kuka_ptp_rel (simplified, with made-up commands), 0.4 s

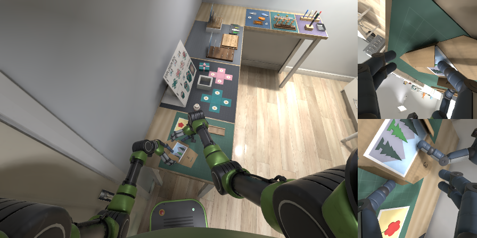R joints -11 15 66 3 -80 -90, 520 -35 48, -12 67 -73, -14 72 68, 75, tips 0 -48 145, 12 44 147, -12 44 147. L joints -12 -5 83 29 -50 -158, 416 8 35, -26 -64 -72, 93 3 -37, 72, tips 0 45 146, 12 -44 147, -12 -44 147. Torso joints 816. Base. Camera 101 -6 956, 53 -4 -85, -8 -100 0

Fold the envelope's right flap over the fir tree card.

R: PTP_REL {A1 -0.32, A2 -0.82, A3 2.22, A4 -0.01, A5 -1.38, A6 0.40}
R: GRIP(71.0)
R: SET_thumb({thumb_x 0.0, thumb_y 1.1, thumb_z -0.4})
L: GRIP(82.9)
